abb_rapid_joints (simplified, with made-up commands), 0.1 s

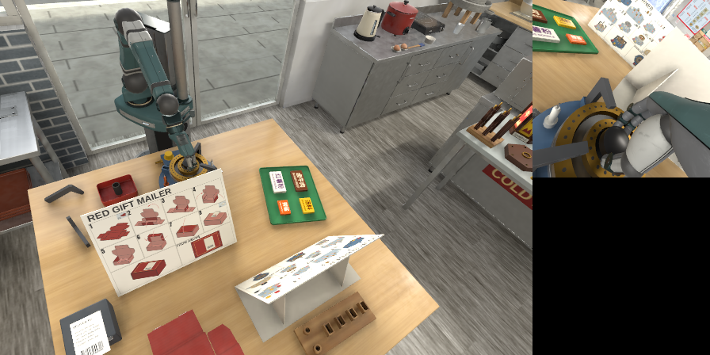R joints -58 15 105 25 3, 339 482 120, -5 -1 -100, 56 82 -4, 37, tips 15 20 124, 24 71 125, 6 72 125. Torso joints 475. Base. Camera 980 984 1007, -63 -17 -76, -41 90 13
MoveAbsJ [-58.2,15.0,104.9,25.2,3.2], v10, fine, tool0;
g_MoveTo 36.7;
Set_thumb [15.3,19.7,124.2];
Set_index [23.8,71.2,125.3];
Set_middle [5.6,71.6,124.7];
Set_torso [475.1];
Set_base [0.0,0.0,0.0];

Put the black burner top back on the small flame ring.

MoveAbsJ [-58.2,15.1,104.9,25.1,3.2], v10, fine, tool0;
g_MoveTo 23.9;
Set_thumb [15.3,18.7,124.2];
Set_index [23.8,72.2,125.3];
Set_middle [5.6,72.6,124.7];
